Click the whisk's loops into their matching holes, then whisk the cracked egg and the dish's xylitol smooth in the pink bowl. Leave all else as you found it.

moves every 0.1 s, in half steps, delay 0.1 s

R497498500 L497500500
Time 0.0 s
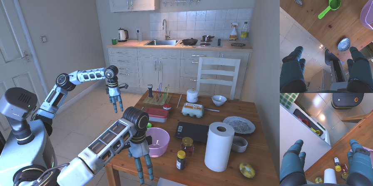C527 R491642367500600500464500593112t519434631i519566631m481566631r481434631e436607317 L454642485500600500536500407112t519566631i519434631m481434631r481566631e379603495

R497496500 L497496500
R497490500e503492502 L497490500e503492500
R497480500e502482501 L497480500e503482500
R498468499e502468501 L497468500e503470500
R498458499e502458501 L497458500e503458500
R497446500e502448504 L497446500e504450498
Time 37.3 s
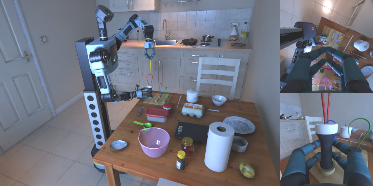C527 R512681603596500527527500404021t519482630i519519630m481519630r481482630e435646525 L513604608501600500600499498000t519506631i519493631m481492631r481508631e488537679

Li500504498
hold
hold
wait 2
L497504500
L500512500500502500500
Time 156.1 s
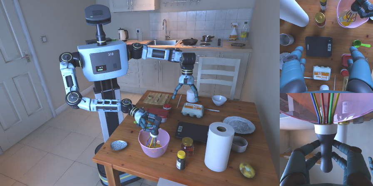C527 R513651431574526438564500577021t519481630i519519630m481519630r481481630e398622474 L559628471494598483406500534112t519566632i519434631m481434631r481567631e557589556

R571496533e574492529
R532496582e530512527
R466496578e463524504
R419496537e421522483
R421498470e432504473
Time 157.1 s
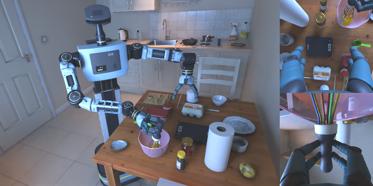C527 R519651429574526438564500577021t519481630i519519630m481519630r481481630e405620476 L559628471494598483406500534112t519566632i519434631m481434631r481567631e557589556

R466496578
R418496539
R421498470
R462498423
R529498426
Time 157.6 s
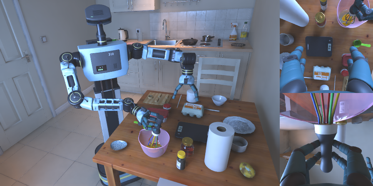C527 R512651437574526438564500577021t519481630i519519630m481519630r481481630e396623474 L559628472494598483406500534112t519566632i519434631m481434631r481567631e557589556

R577496464
R572496532e574488526
R533494580e529508521
R466496578e462522500
R418496539e420522482
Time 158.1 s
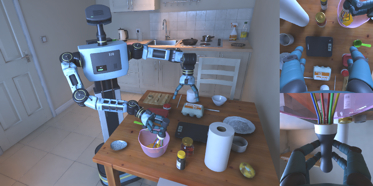C527 R521651438574526438564500577021t519481630i519519630m481519630r481481630e404622477 L559628472494598483406500534112t519566632i519434631m481434631r481567631e557589556

R420498472e432504473
R460498425e476484476
R529498426e544474497
R576498463e590474518
R572498532e576492530
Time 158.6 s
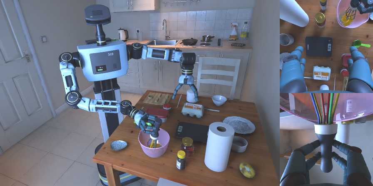C527 R515651430574526438564500577021t519481630i519519630m481519630r481481630e401621474 L559628471494598483406500534112t519566632i519434631m481434631r481567631e557589556

R532496582e530512527
R465496579e462526503
R418496539e418522483
R421498470e432504473
R462498423e476484476
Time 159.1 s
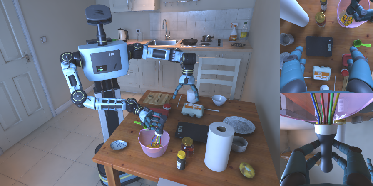C527 R513651438574526438564500577021t519481630i519519630m481519630r481481630e397624475 L559628472494598483406500534112t519566632i519434631m481434631r481567631e557589556

R529498426
R576498466
R571496533
R532494582
R466496578
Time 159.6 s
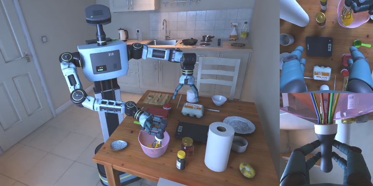C527 R521651432574526438564500577021t519481630i519519630m481519630r481481630e406621477 L560628472494598483406500534112t519566632i519434631m481434631r481567631e557589556

R419496537
R423498472e433502472
R462498423e476482473
R527498427e545472492
R574498465e589474517
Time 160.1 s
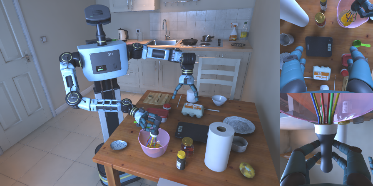C527 R513651431574526438564500577021t519481630i519519630m481519630r481481630e398622474 L559628471494598483406500534112t519566632i519434631m481434631r481567631e557589556

R571498533e574492529
R533496580e530512527
R466496578e463524504
R418496539e420522485
R421498470e432504473
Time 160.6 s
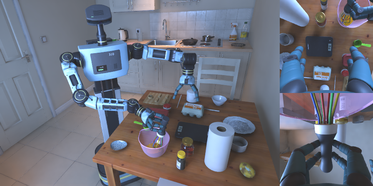C527 R519651439574526438564500577021t519481630i519519630m481519630r481481630e400623476 L559628472494598483406500534112t519566632i519434631m481434631r481567631e557589556

R462498423e476486476
R529498426e545476495
R576498466e590474518
R571496533
R533494580
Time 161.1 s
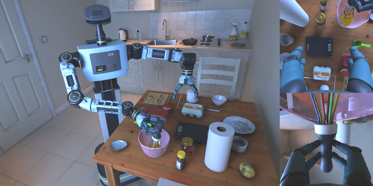C527 R519651429574526438564500577021t519481630i519519630m481519630r481481630e405621476 L559628471494598483406500534112t519566632i519434631m481434631r481567631e557589556

R466496578
R418496539
R421498470
R454498423
R484498423
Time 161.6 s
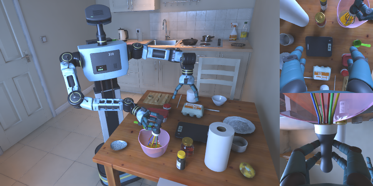C527 R512651436574526438564500577021t519481630i519519630m481519630r481481630e396623474 L559628472494598483406500534112t519566632i519434631m481434631r481567631e557589556

R496498451
hold
hold
hold
hold
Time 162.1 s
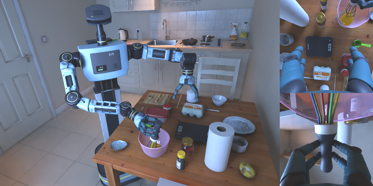C527 R511651428574526438564500577021t519481630i519519630m481519630r481481630e396622473 L559628472494598483406500534112t519566632i519434631m481434631r481567631e557589556

hold
hold
R499498502
hold
R500498503
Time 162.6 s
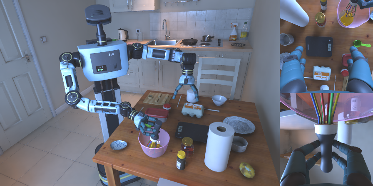C527 R512651428574526438564500577021t519481630i519519630m481519630r481481630e396622473 L559628472494598483406500534112t519566632i519434631m481434631r481567631e557589556

R532498505
R572498512
R575498544e580492531
R546496583e543506527
R482496583e475520506
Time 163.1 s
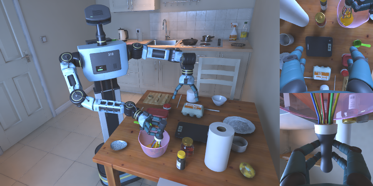C527 R522651433574526438564500577021t519481630i519519630m481519630r481481630e406621477 L559628472494598483406500534112t519566632i519434631m481434631r481567631e557589556

R423496551e423522484
R417498485
R448498428
R514498422
R570498451i501456468m501456466r501543469
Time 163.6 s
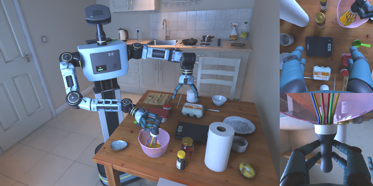C527 R512651433574526438564500577021t519481630i519519630m481519630r481481630e397622474 L558628472494598483406500534112t519566632i519434631m481434631r481567631e557589556

R575498519
R544496576
R478496582
R422496550e423522484
R417498482
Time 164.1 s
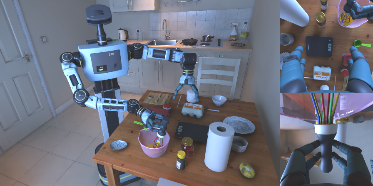C527 R520651438574526438564500577021t519481630i519519630m481519630r481481630e401624477 L559628472494598483406500534112t519566632i519434631m481434631r481567631e557589556

R449498429
R516498423
R570498454
R575498519
R544496576
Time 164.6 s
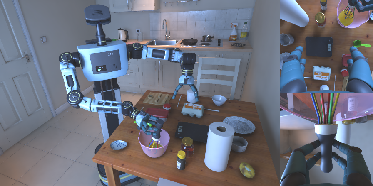C527 R518651429574526438564500577021t519481630i519519630m481519630r481481630e404621476 L559628471494598483406500534112t519566632i519434631m481434631r481567631e557589556

R479496581
R423496551e423522484
R418496483
R449498429
R514498422
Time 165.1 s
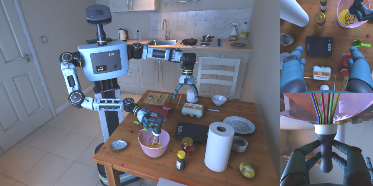C527 R513651437574526438564500577021t519481630i519519630m481519630r481481630e396623475 L559628472494598483406500534112t519566632i519434631m481434631r481567631e557589556

R569498453
R575498519
R544496576
R479496583
R423496551e423522484
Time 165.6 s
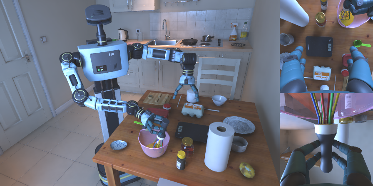C527 R521651437574526438564500577021t519481630i519519630m481519630r481481630e405623478 L560628472494598483406500534112t519566632i519434631m481434631r481567631e557589556

R418498483
R448498428
R514498422
R569498453
R576498520
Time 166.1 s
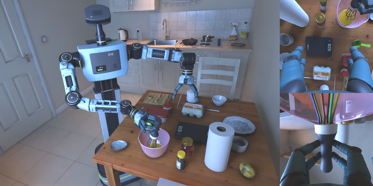C527 R516651429574526438564500577021t519481630i519519630m481519630r481481630e400622475 L559628471494598483406500534112t519566632i519434631m481434631r481567631e557589556

R544496576
R481496582
R423496551e424522486
R418496483
R448498428
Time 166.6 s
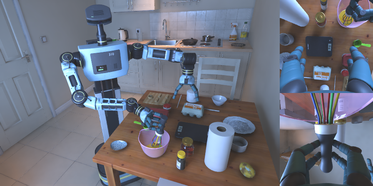C527 R516651439574526438564500577021t519481630i519519630m481519630r481481630e397624476 L559628472494598483406500534112t519566632i519434631m481434631r481567631e557589556

R514498422
R569498453
R576496520
R544496576
R481496582
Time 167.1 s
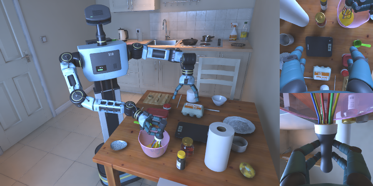C527 R521651431574526438564500577021t519481630i519519630m481519630r481481630e406622477 L559628472494598483406500534112t519566632i519434631m481434631r481567631e557589556

R423496551e424524486
R418498483e426506471
R448500428e463486470
R514498422e532474489
R569498453e586472515
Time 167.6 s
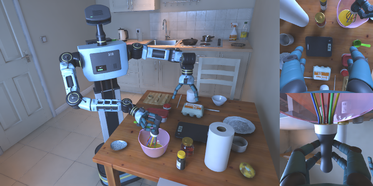C527 R512651431574526438564500577021t519481630i519519630m481519630r481481630e397623474 L559628471494598483406500534112t519566632i519434631m481434631r481567631e557589556

R576496520e580486528
R544496576e542508528
R481496582e475524508
R423496548e423526487
R418498483e426508474
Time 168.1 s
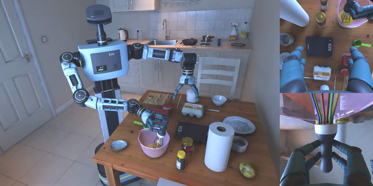C527 R518651439574526438564500577021t519481630i519519630m481519630r481481630e401624477 L559628472494598483406500534112t519566632i519434631m481434631r481567631e557589556

R448498428e463488473
R514498424e530476491
R570498454e586472515
R576496520
R544496576
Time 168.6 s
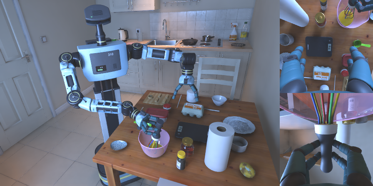C527 R518651429574526438564500577021t519481630i519519630m481519630r481481630e405621476 L559628471494598483406500534112t519566632i519434631m481434631r481567631e557589556

R479496581
R423496548
R417498482
R448498428
R516498423
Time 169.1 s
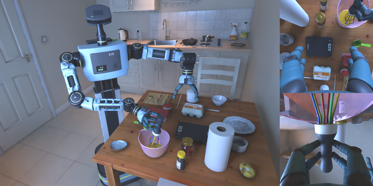C527 R513651437574526438564500577021t519481630i519519630m481519630r481481630e396624475 L559628472494598483406500534112t519566632i519434631m481434631r481567631e557589556

R570498454
R576496520e582484525
R544496576e541504525
R478496582e475520506
R423496551e423524487
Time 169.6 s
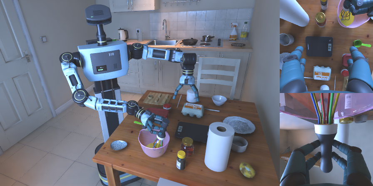C527 R522651435574526438564500577021t519481630i519519630m481519630r481481630e405623478 L560628472494598483406500534112t519566632i519434631m481434631r481567631e557589556

R417498485e426508474
R448498428e461488472
R480498420e493480479
R495498442
hold
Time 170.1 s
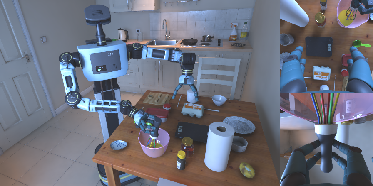C527 R512651430574526438564500577021t519481630i519519630m481519630r481481630e396622473 L559628471494598483406500534112t519566632i519434631m481434631r481567631e557589556

hold
hold
hold
R542498505
R577498516
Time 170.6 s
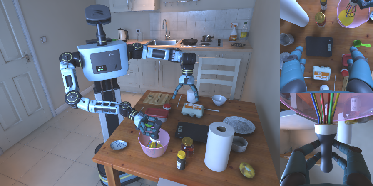C527 R512651428574526438564500577021t519481630i519519630m481519630r481481630e397622473 L559628472494598483406500534112t519566632i519434631m481434631r481567631e557589556

R576498553
R537498588
R469498580
R419496540e420522482
R421496470e430502469
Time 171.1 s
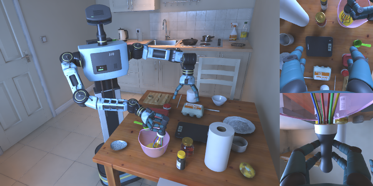C527 R519651439574526438564500577021t519481630i519519630m481519630r481481630e400624477 L559628472494598483406500534112t519566632i519434631m481434631r481567631e557589556

R459498423e474482472
R526498426e543474494
R574498465e589474517
R572498532i501456468m501456467r501543469e574492529
R533496580e530512527
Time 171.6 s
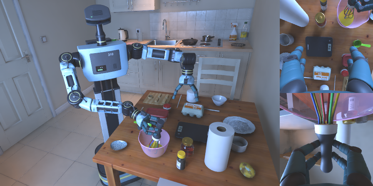C527 R520651430574526438564500577021t519481630i519519630m481519630r481481630e405621476 L559628472494598483406500534112t519566632i519434631m481434631r481567631e557589556

R466496578e462524506
R418496539e420522485
R421498470
R460500422
R529498426
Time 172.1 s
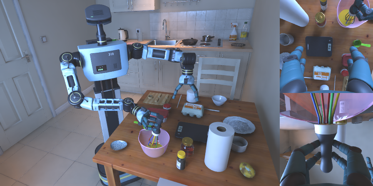C527 R512651437574526438564500577021t519481630i519519630m481519630r481481630e396624475 L559628472494598483406500534112t519566632i519434631m481434631r481567631e557589556

R574498465
R571496533
R532496582
R466496578
R419496537e421520483
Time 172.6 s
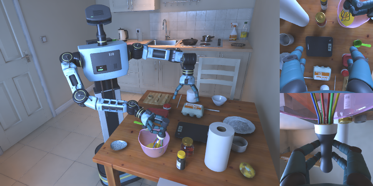C527 R521651438574526438564500577021t519481630i519519630m481519630r481481630e404623478 L559628472494598483406500534112t519566632i519434631m481434631r481567631e557589556

R421498470e431500471
R462498423e476482473
R529498426e545474492
R576498466e589474517
R572496532e574492529
